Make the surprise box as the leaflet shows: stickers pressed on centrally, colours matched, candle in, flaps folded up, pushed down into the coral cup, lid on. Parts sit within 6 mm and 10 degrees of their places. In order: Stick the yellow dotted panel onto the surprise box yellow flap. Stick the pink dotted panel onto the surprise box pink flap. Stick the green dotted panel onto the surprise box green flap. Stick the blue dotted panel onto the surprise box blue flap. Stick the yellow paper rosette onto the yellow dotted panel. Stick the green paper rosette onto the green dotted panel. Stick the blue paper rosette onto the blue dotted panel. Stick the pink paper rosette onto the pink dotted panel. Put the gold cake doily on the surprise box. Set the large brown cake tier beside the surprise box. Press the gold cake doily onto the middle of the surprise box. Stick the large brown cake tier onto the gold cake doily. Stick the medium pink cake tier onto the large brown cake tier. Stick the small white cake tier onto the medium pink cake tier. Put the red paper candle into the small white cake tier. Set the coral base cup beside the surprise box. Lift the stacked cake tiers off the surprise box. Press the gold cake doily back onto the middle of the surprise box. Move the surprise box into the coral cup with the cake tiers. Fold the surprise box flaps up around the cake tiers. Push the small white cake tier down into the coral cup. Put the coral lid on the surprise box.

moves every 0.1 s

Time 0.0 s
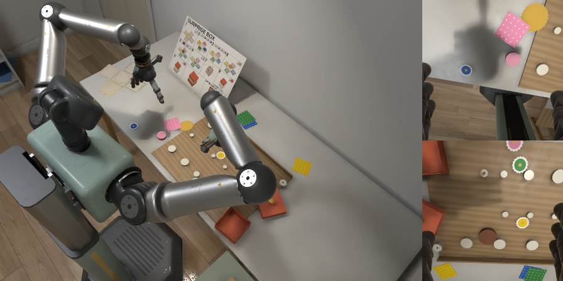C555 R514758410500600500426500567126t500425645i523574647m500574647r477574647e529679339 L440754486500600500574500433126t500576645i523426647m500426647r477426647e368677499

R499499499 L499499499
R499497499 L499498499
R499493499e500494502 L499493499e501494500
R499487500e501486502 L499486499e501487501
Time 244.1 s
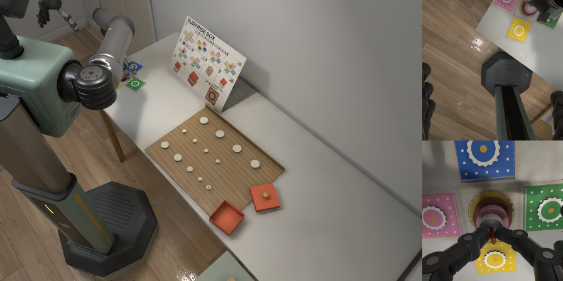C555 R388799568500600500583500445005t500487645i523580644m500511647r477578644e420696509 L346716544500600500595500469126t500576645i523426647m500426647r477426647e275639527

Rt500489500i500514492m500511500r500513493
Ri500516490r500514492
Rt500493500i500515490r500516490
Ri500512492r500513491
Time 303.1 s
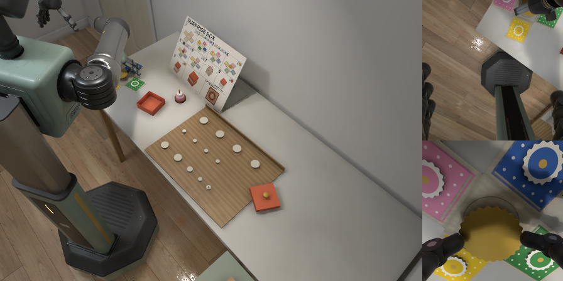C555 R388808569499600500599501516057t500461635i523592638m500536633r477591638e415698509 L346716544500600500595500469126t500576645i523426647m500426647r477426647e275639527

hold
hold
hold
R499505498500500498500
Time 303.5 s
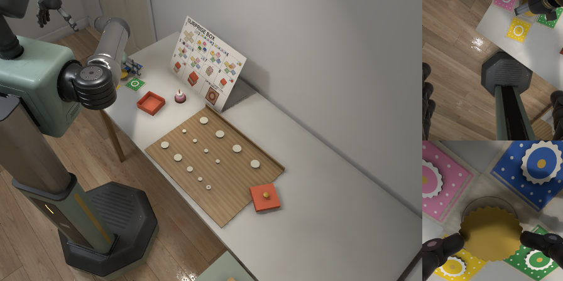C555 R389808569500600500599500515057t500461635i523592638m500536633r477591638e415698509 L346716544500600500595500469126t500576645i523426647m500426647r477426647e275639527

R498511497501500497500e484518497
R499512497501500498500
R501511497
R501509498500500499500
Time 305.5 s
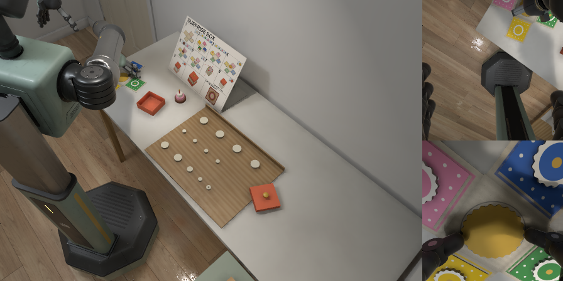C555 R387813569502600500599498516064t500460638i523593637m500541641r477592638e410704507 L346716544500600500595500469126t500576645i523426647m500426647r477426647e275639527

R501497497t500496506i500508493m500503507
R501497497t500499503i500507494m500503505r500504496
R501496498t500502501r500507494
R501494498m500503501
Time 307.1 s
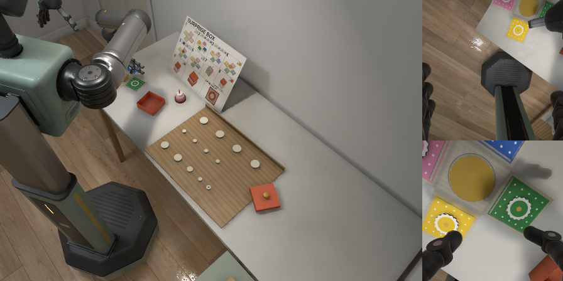C555 R396794553503600501600497503066t500457641i523598633m500541643r477602629e437688507 L346716544500600500595500469126t500576645i523426647m500426647r477426647e275638527

R539497450500515501500
R546499454500516501500i500504496
R553499463499517500500
R559498473499516500500i500506494
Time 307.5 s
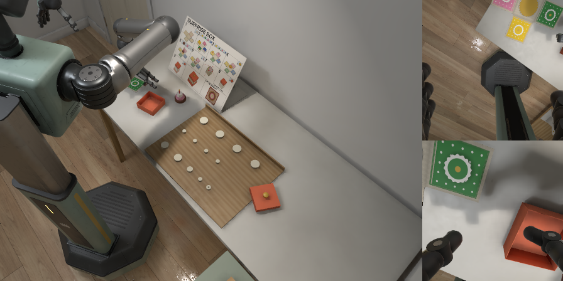C555 R417794535502600500598498478066t500457641i523598633m500541643r477602629e463687496 L346716544500600500595500469126t500576645i523426647m500426647r477426647e275639527

R562498483500516501500
R563498490500516501500
R563497494499516500500i500504496
R563497496499515500500
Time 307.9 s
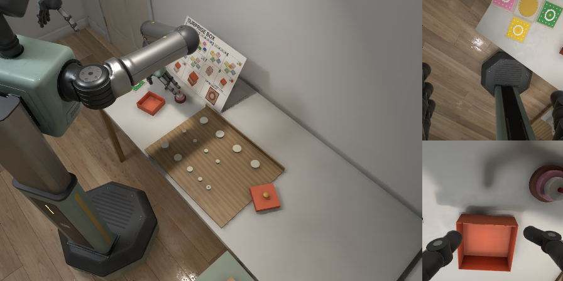C555 R445793531501600500589499455066t500457641i523599632m500541643r477602629e481686481 L346716544500600500595500469126t500576645i523426647m500426647r477426647e275639527

R556497496500512500500
R549497496501509500500
R538498497500505500500e510495488
R525498498500502500500i500504496
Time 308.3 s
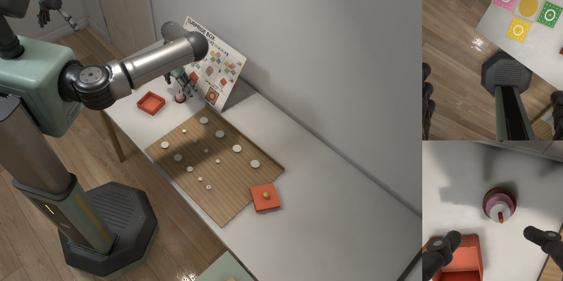C555 R464792530500600500584500445066t500457641i523598633m500541643r477602629e489685471 L346716544500600500595500469126t500576645i523426647m500426647r477426647e275639527

R514498500
hold
hold
Ri500504496
hold
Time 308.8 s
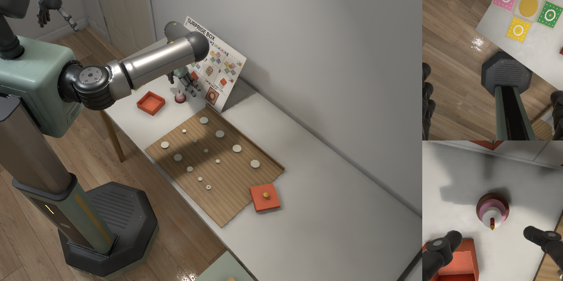C555 R467792530500600500584500445066t500457641i523598633m500541643r477602629e489684470 L346716544500600500595500469126t500576645i523426647m500426647r477426647e275639527

hold
R498499499
Ri500504496
R498499500
hold
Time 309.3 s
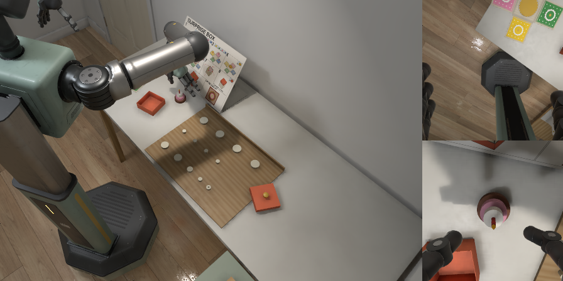C555 R466792530500600500584500445066t500457641i523598633m500541643r477602629e489684470 L346716544500600500595500469126t500576645i523426647m500426647r477426647e275639527

R499499499
Ri500504496
Rt500498501m500501501r500499501
Rt500491504i500498501m500508503r500493506
Rt500480505i500493505m500515504r500483512
Rt500474504i500485509m500526503r500478514
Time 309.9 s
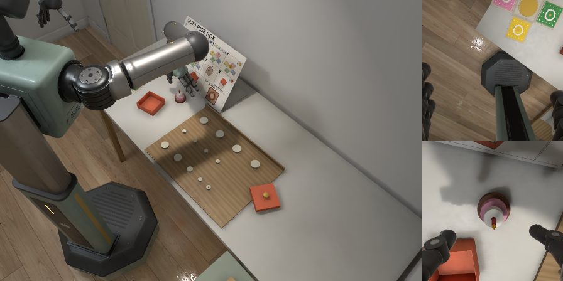C555 R466792530500600500584500445088t500446645i523590639m500552647r477593637e489684470 L346716544500600500595500469126t500576645i523426647m500426647r477426647e275639527

Rt500477501i500482509m500525501r500479512
Rt500486500r500485508
Rt500493499i500493502
Rt500494499i500498500r500496502
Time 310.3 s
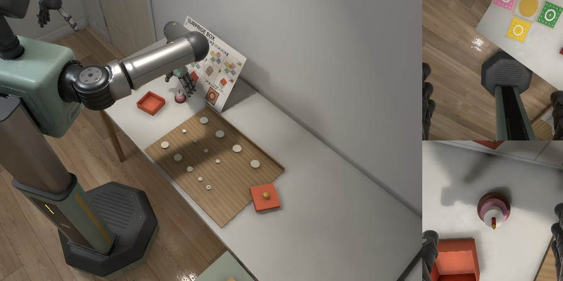C555 R466792530500600500584500445126t500428646i523574647m500574647r477575647e489684470 L346716544500600500595500469126t500576645i523426647m500426647r477426647e275639527

Rt500496499
R500502499t500501499i500496500m500497500r500496500
R500507499t500507500i500493500m500494500r500493500
R500510498t500510500i500491500m500491500r500490500
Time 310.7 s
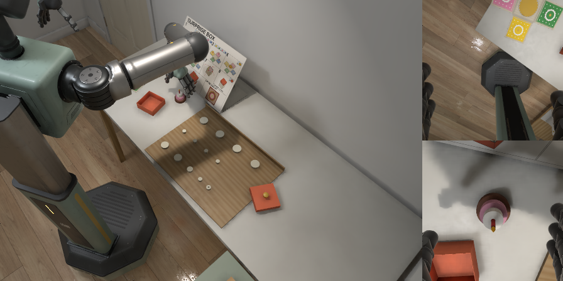C555 R466794530500600500584500445122t500429646i523569647m500569647r477569647e489685470 L346716544500600500595500469126t500576645i523426647m500426647r477426647e275639527

R500511498t500510499i500490499m500490499r500490499
R499512498t500509499i500490499m500489499r500490499
R499513498t500507499i500489499m500489499r500490499
R500512499t500506500i500489500m500490500r500489500
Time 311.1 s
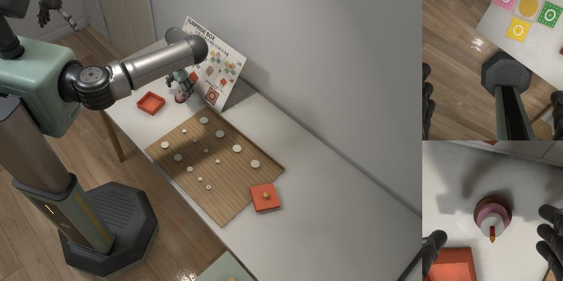C555 R466799530500600500584500445101t500439645i523558646m500557646r477558646e489688471 L346716544500600500595500469126t500576645i523426647m500426647r477426647e275639527

R500511499t500506500i500489500m500489500r500489500
R500512498t500507500i500494501m500494501r500494501
R500512498500501500500t500508499i500495500m500494500r500495500
R500512499t500509500r500497500
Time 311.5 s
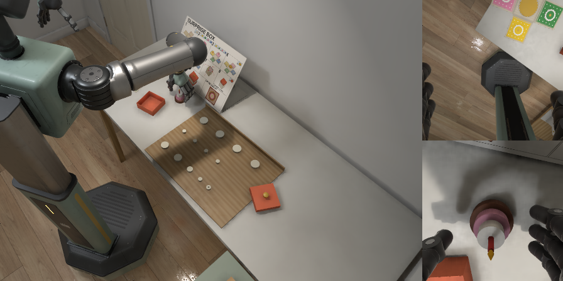C555 R467806529500600500583500444083t500447645i523548647m500548647r477548647e488691472 L346716544500600500595500469126t500576645i523426647m500426647r477426647e275639527

R499511499t500501500i500496500m500497500r500497500
R499511499t500498500i500499500m500499500r500499500
R499511499t500501500r500499500
R500509500t500505500
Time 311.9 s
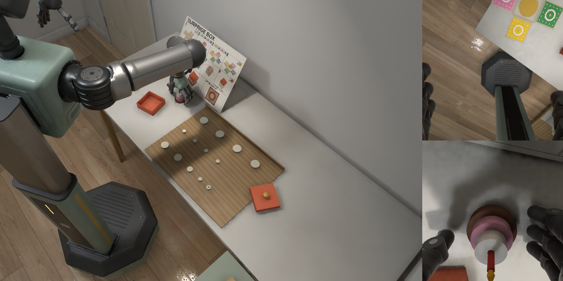C555 R466811530500600500583500444080t500448645i523546647m500546647r477546647e487694473 L346716544500600500595500469126t500576645i523426647m500426647r477426647e275639527

Rt500510500i500496500m500496500r500495500
Rt500502500i500500501m500501500r500499500
Rt500501500i500501500m500501500r500501500
R499499499i500502500m500502500r500502500
Rt500502500i500496500m500496500r500496500
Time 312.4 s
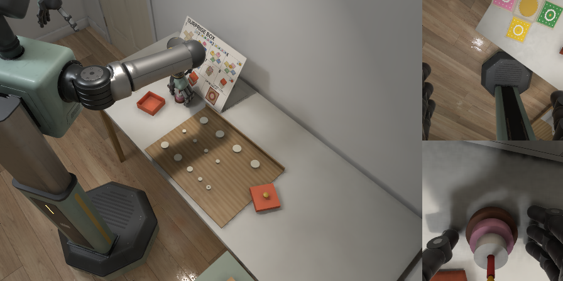C555 R467811530500600500583500444076t500452645i523546647m500546647r477545647e486695473 L346716544500600500595500469126t500576645i523426647m500426647r477426647e275639527

R499499499500499500500t500506500i500492500m500492500r500492500
Rt500509500i500489500m500489500r500489500
Rt500511500i500488500m500488500r500488500
R499499499t500511500i500488500m500488500r500488500
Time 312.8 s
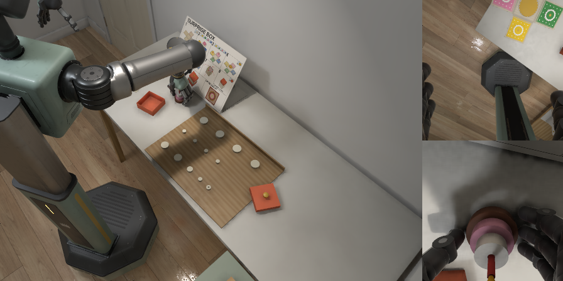C555 R466811530500600500584500445059t500459645i523536647m500536647r477536647e486695473 L346716544500600500595500469126t500576645i523426647m500426647r477426647e275639527

Rt500511500i500495500m500495500r500495500
Rt500499500i500495500m500501500r500495500
Rt500502499i500499499m500497499r500499499
Rt500507498i500497499m500493499r500497499
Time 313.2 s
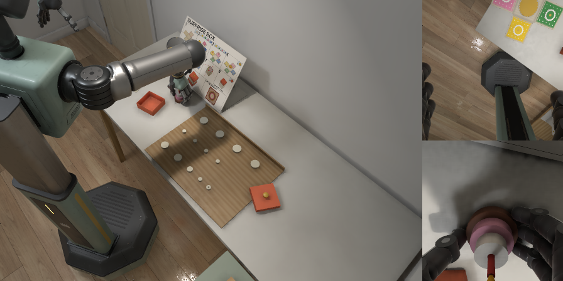C555 R466811530500600500584500445054t500462645i523529647m500534647r477528646e486695473 L346716544500600500595500469126t500576645i523426647m500426647r477426647e275639527

Rt500513498i500495499m500491499r500495499
Rt500514497i500495499m500491499
Rt500514497i500495499m500489498r500495499
Ri500495499m500487498r500494499
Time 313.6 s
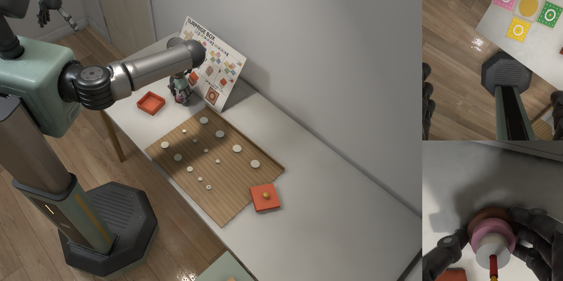C555 R466811530500600500584500445051t500465645i523527646m500535647r477526646e486695473 L346716544500600500595500469126t500576645i523426647m500426647r477426647e275639527

hold
hold
R499487499r500495499
R498473500
R488462505
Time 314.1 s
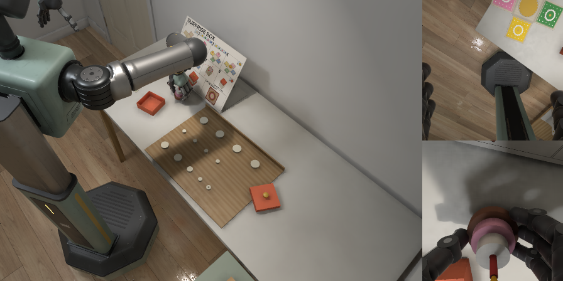C555 R466804530500600500584500445051t500465645i523527646m500534647r477526646e488692472 L346716544500600500595500469126t500576645i523426647m500426647r477426647e275639527

R475461510
R459472519
R446487526
R440496529e461501541
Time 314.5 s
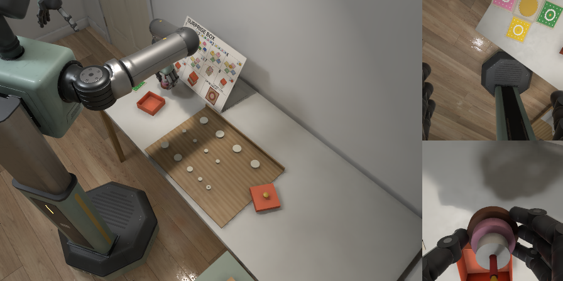C555 R447794540500600500584500445051t500465645i523527646m500534647r477526646e481688481 L346716544500600500595500469126t500576645i523426647m500426647r477426647e275639527

R440499529
R441499528
R441499526
R442498526
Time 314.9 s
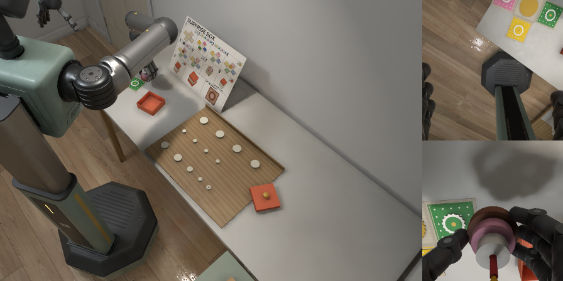C555 R421794553500600500584500445051t500465645i523527646m500534647r477526646e461689497 L346716544500600500595500469126t500576645i523426647m500426647r477426647e275639527

R441499527
R443503527500500501500
R444507526
R455513521
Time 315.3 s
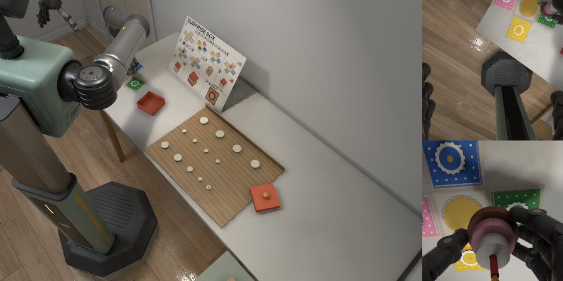C555 R396797565500600499584500445051t500465645i523527646m500534647r477526646e435693507 L346716544500600500595500469126t500576645i523426647m500426647r477426647e275639527

R465519515
R478520510501501500500
R487517505
R495509502
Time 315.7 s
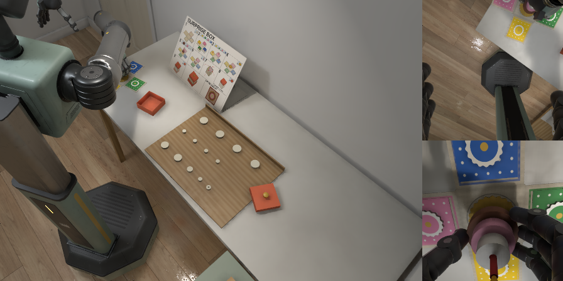C555 R387805570500600500583500445051t500465645i523527646m500534647r477526646e416701508 L346716544500600500595500469126t500576645i523426647m500426647r477426647e275639527

hold
R501499498
hold
R501499498
hold
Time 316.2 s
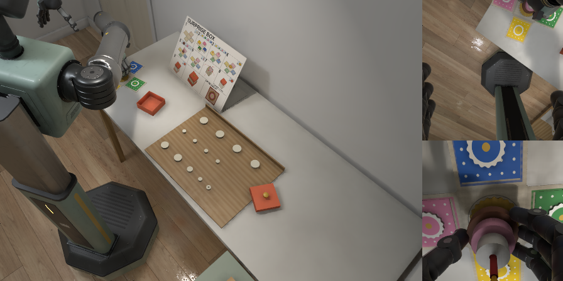C555 R387805570500600500583500445051t500465645i523527646m500534647r477526646e415702508 L346716544500600500595500469126t500576645i523426647m500426647r477426647e275639527

R501501498
R502505497
R502508497
R502507497
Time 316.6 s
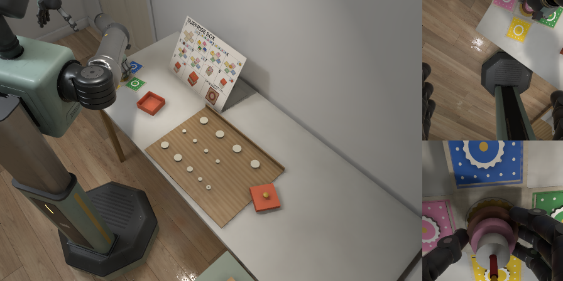C555 R388807570500600500583500445051t500465645i523527646m500534647r477526646e414703508 L346716544500600500595500469126t500576645i523426647m500426647r477426647e275639527

R501506497
R501505498
R501505498
R501504498
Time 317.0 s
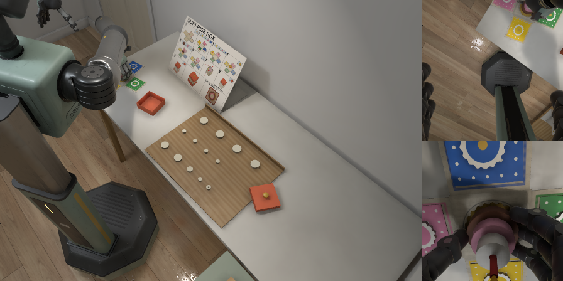C555 R388810570500600500583500445051t500465645i523527646m500534647r477526646e412705507 L346716544500600500595500469126t500576645i523426647m500426647r477426647e275639527

R501502498
hold
hold
hold
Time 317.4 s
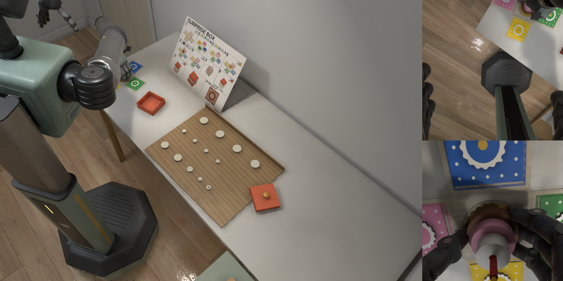C555 R388810570500600500583500445051t500465645i523527646m500534647r477526646e411706507 L346716544500600500595500469126t500576645i523426647m500426647r477426647e275639527

R501501498
hold
R501502498
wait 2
R501500498
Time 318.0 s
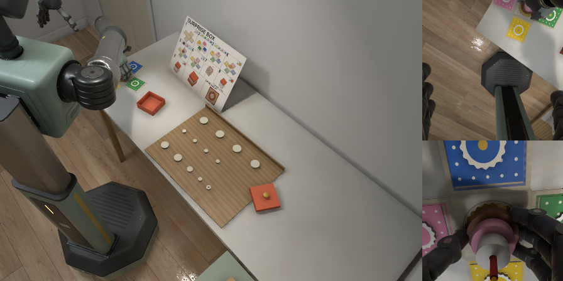C555 R388810570500600500583500445051t500465645i523527646m500534647r477526646e411706507 L346716544500600500595500469126t500576645i523426647m500426647r477426647e275639527

R501498498
R501496498
R501494498
R501493498
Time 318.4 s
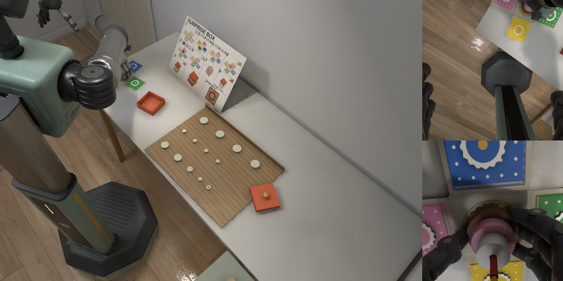C555 R388809570500600500583500445051t500465645i523527646m500534647r477526646e412705507 L346716545500600500595500469126t500576645i523426647m500426647r477426647e275639527

R501492497
R500491497
R501491498
R501492498
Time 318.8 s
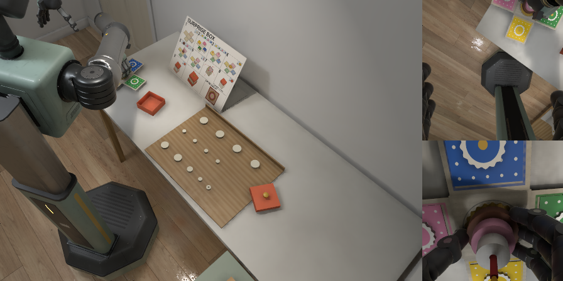C555 R388806570500600500583500445051t500465645i523527646m500534647r477526646e414702508 L346716544500600500595500469126t500576645i523426647m500426647r477426647e275639527

R501494498
R501496498
hold
hold
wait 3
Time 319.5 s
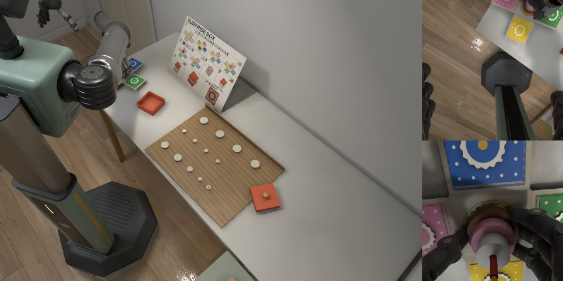C555 R388805570500600500583500445051t500465645i523527646m500534647r477526646e415701508 L346716544500600500595500469126t500576645i523426647m500426647r477426647e275639527

R502499497
R502498496
hold
R501499498t500512498i500495499r500494498
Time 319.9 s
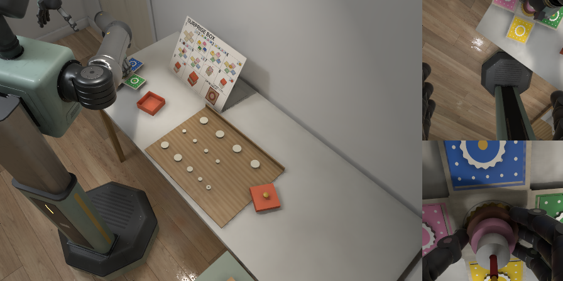C555 R388805569500600500583500445051t500465645i523527646m500534647r477526646e416701508 L346716544500600500595500469126t500576645i523426647m500426647r477426647e275639527

hold
hold
hold
hold
R503488496
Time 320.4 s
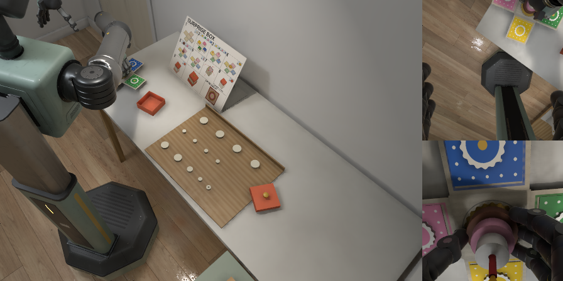C555 R388805570500600500583500445051t500465645i523526646m500534647r477526646e416701508 L346716544500600500595500469126t500576645i523426647m500426647r477426647e275639527

R507478491
R519479478
R531485464500499500500
R539491456e566496486
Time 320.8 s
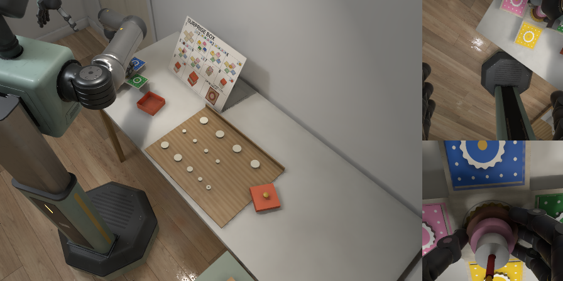C555 R395797561500600500584500445051t500465645i523526646m500534647r477526646e436695507 L346716544501600500595499469126t500576645i523426647m500426647r477426647e275639527

R542497452
R542499451500500500500
R542499451
R540500452
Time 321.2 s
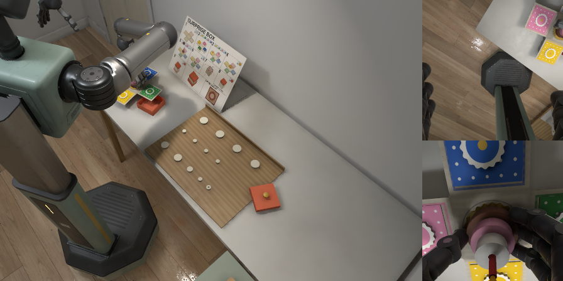C555 R413797540500600501584501445051t500465645i523526646m500534647r477526646e463694495 L346716544500600500595500469126t500576645i523426647m500426647r477426647e275639527

R539501455499499499500
R534504460
R528506467
R520507476
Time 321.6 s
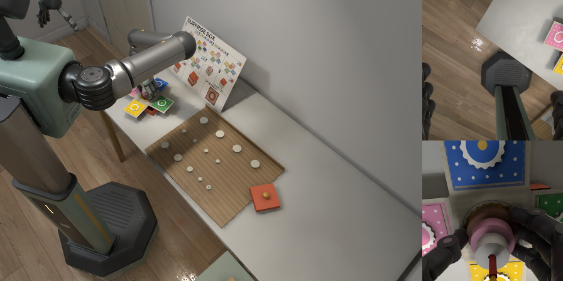C555 R428798522501600500584500446051t500465645i523526646m500534647r477526646e479694482 L346716544500600500595500469126t500576645i523426647m500426647r477426647e275639527

R512506484
R506504492
hold
R500499499
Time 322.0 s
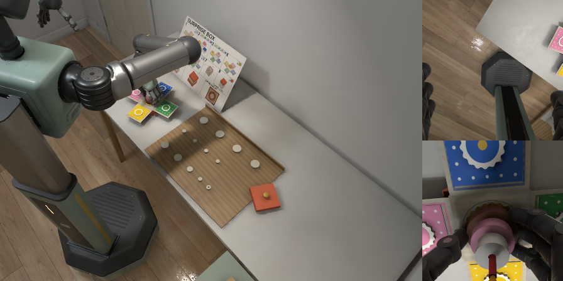C555 R432800518500600500584500446051t500465645i523526646m500534647r477526646e482695478 L346716544500600500595500469126t500576645i523426647m500426647r477426647e275639527

hold
hold
hold
R499499500
R498499501
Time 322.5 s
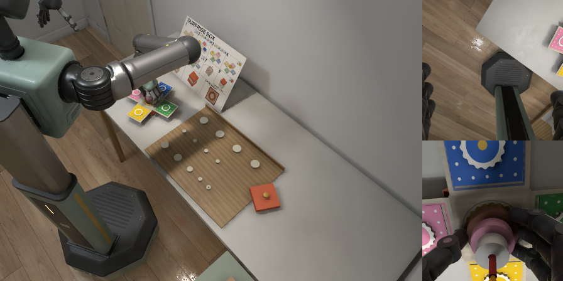C555 R432800518501600500584499446051t500465645i523526646m500534647r477526646e482695478 L346716544500600500595500469126t500576645i523426647m500426647r477426647e275639527

hold
hold
hold
R499501499
R498503500501501501500
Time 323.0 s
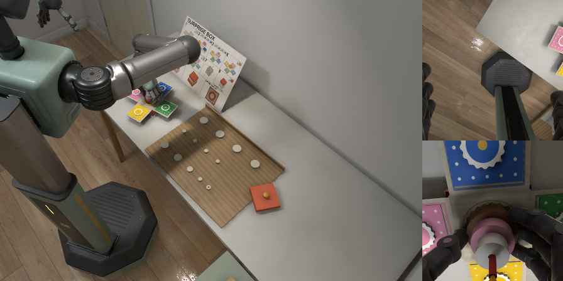C555 R431801519501600500584499446051t500465645i523526646m500534647r477526646e482695479 L346716544500600500595500469126t500576645i523426647m500426647r477426647e275639527

hold
hold
hold
hold
R499500500t500506500i500498500m500493499r500498500
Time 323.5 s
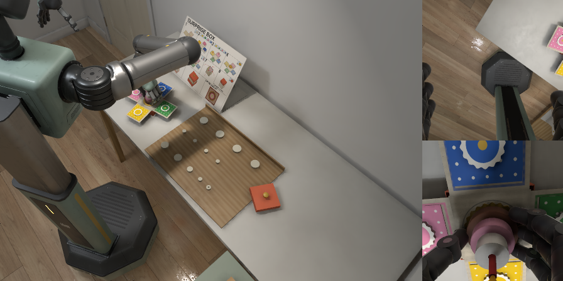C555 R431801519500600501583501445051t500465645i523526646m500534647r477526646e482696478 L346716544500600500595500469126t500576645i523426647m500426647r477426647e275639527

R499501500500501499500t500501500i500499500m500499500r500499500
Rt500499500i500501500m500501500r500501500
R500500500500500500500m500501500
Rt500499500i500502500m500501500r500501500
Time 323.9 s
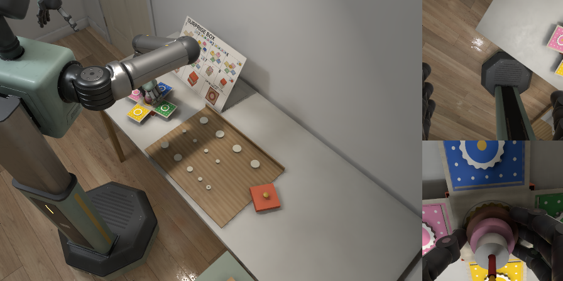C555 R431802519500600500583500444055t500463645i523527646m500535647r477527646e482696479 L346716544500600500595500469126t500576645i523426647m500426647r477426647e275639527

Rt500499500m500501500r500502500
Rt500495500i500506500m500505500r500506500
Rt500493500i500510500m500506500r500513500
R499498499t500495500i500510501m500504500r500511501
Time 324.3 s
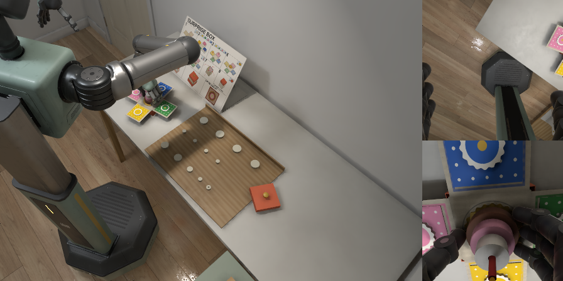C555 R431802519500600500583500444061t500460645i523532646m500539647r477532646e482696479 L346716544500600500595500469126t500576645i523426647m500426647r477426647e275639527

R499496499t500498500m500501500r500507501
R500494499t500501500m500499500
R500493498t500502500
R500493498
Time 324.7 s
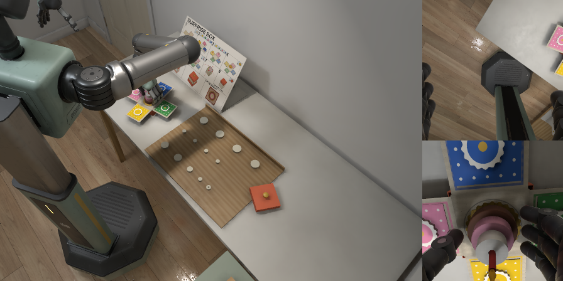C555 R431800519500600500583500444064t500458645i523538647m500540647r477539647e482695479 L346716544500600500595500469126t500576645i523426647m500426647r477426647e275639527

R500494499
R500496499
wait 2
Rt500502500i500498500m500498500r500498500
R499499499t500505500i500495500m500495500r500495500
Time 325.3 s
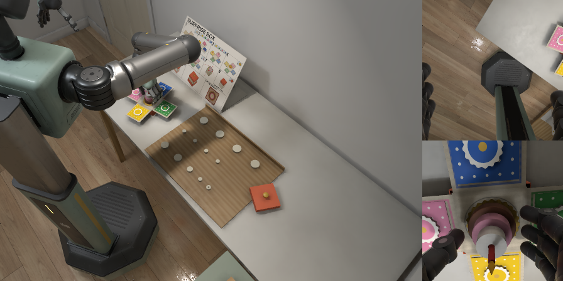C555 R431798519500600500583500444063t500459645i523538647m500540647r477539647e482694479 L346716544500600500595500469126t500576645i523426647m500426647r477426647e275639527

Rt500509500i500491500m500491500r500491500
Rt500511500i500489500m500489500r500489500
Rt500512500i500488500m500488500r500488500
Rt500512500i500494500m500488500r500489500
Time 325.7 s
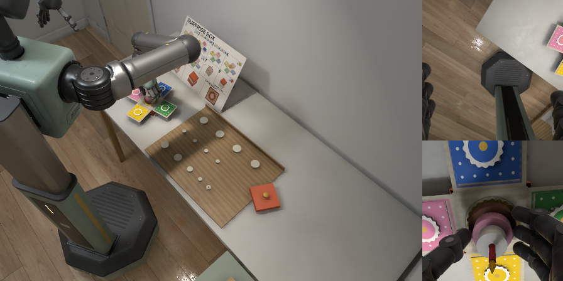C555 R431798519500600500583500444043t500468645i523528647m500529647r477529647e482694479 L346716544500600500595500469126t500576645i523426647m500426647r477426647e275639527

Rt500506500i500494500m500494500r500494500
Rt500502499i500498499m500498499r500499500
Rt500506498i500496499m500494498r500499499
Rt500512496i500494498m500491497r500496498
